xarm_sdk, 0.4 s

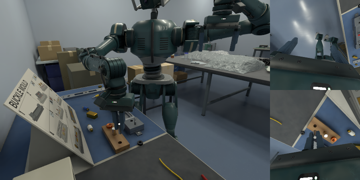R 574 -88 889, -1 1 -100, -3 -100 -1, 10. L 331 272 1130, 0 0 -100, 0 -100 0, 110. Base. Camera 980 46 1188, -92 -17 -36, -17 99 -3
right.set_servo_cartesian([574.2, -87.6, 888.9, -179.3, 0.4, -1.5])
right.set_gripper_position(80)
left.set_servo_cartesian([330.7, 271.9, 1129.8, -179.8, -0.2, 0.1])
left.set_gripper_position(850)
base.move(0.0, 0.0, 0.0)

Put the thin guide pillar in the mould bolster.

right.set_servo_cartesian([491.9, -75.9, 907.3, -179.5, 0.5, -12.2])
right.set_gripper_position(0)
left.set_servo_cartesian([330.4, 271.6, 1129.9, -179.7, -0.2, 0.1])
base.move(-0.1, 0.2, 0.0)
